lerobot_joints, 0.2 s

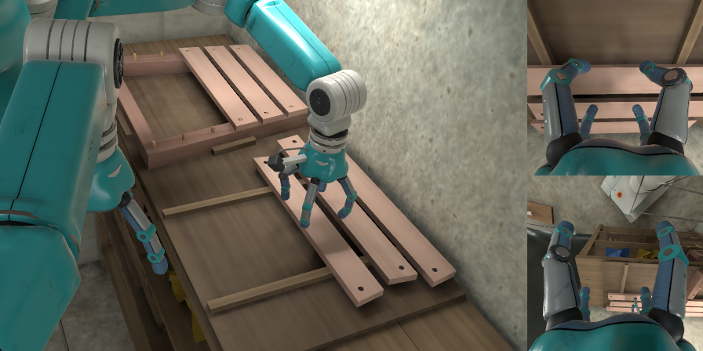R joints 92 21 -62 112 96 -100 20, 290 12 1061, 0 0 -100, 0 100 0, 126, tips 0 -73 123, 72 0 123, 0 72 123, -72 0 123. L joints 63 70 -76 91 87 -73 30, 470 403 871, -2 2 -100, -100 7 2, 87, tips 0 50 123, 51 0 123, 0 -50 123, -50 0 123. Torso joints 469. Base. Camera 543 -377 1508, -17 78 -60, 96 28 9
{"right_j1.pos": 92.0, "right_j2.pos": 21.0, "right_j3.pos": -61.7, "right_j4.pos": 111.9, "right_j5.pos": 96.2, "right_j6.pos": -99.6, "right_j7.pos": 19.5, "right_grip.pos": 100, "right_thumb_x.pos": 0.0, "right_thumb_y.pos": -72.6, "right_thumb_z.pos": 123.2, "right_index_x.pos": 72.4, "right_index_y.pos": 0.0, "right_index_z.pos": 123.3, "right_middle_x.pos": 0.0, "right_middle_y.pos": 72.4, "right_middle_z.pos": 123.3, "right_ring_x.pos": -72.4, "right_ring_y.pos": 0.0, "right_ring_z.pos": 123.3, "left_j1.pos": 62.9, "left_j2.pos": 70.4, "left_j3.pos": -76.1, "left_j4.pos": 91.2, "left_j5.pos": 87.2, "left_j6.pos": -72.6, "left_j7.pos": 30.5, "left_grip.pos": 69, "left_thumb_x.pos": 0.0, "left_thumb_y.pos": 50.2, "left_thumb_z.pos": 122.9, "left_index_x.pos": 50.5, "left_index_y.pos": 0.0, "left_index_z.pos": 123.0, "left_middle_x.pos": 0.0, "left_middle_y.pos": -49.9, "left_middle_z.pos": 123.2, "left_ring_x.pos": -49.8, "left_ring_y.pos": 0.0, "left_ring_z.pos": 123.2, "t1.pos": 469.4, "forward.pos": 0.0, "left.pos": 0.0, "turn_left.pos": 0.0}

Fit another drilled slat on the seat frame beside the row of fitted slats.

{"right_j1.pos": 92.0, "right_j2.pos": 21.0, "right_j3.pos": -61.7, "right_j4.pos": 112.0, "right_j5.pos": 96.2, "right_j6.pos": -99.6, "right_j7.pos": 19.6, "right_grip.pos": 100, "right_thumb_x.pos": 0.0, "right_thumb_y.pos": -72.5, "right_thumb_z.pos": 123.2, "right_index_x.pos": 72.3, "right_index_y.pos": 0.0, "right_index_z.pos": 123.3, "right_middle_x.pos": 0.0, "right_middle_y.pos": 72.3, "right_middle_z.pos": 123.3, "right_ring_x.pos": -72.3, "right_ring_y.pos": 0.0, "right_ring_z.pos": 123.3, "left_j1.pos": 61.1, "left_j2.pos": 68.7, "left_j3.pos": -76.6, "left_j4.pos": 89.6, "left_j5.pos": 85.8, "left_j6.pos": -70.7, "left_j7.pos": 30.4, "left_grip.pos": 69, "left_thumb_x.pos": 0.0, "left_thumb_y.pos": 50.1, "left_thumb_z.pos": 123.0, "left_index_x.pos": 50.5, "left_index_y.pos": 0.0, "left_index_z.pos": 123.0, "left_middle_x.pos": 0.0, "left_middle_y.pos": -50.9, "left_middle_z.pos": 123.1, "left_ring_x.pos": -50.9, "left_ring_y.pos": 0.0, "left_ring_z.pos": 123.0, "t1.pos": 469.3, "forward.pos": -0.1, "left.pos": 0.0, "turn_left.pos": 0.0}
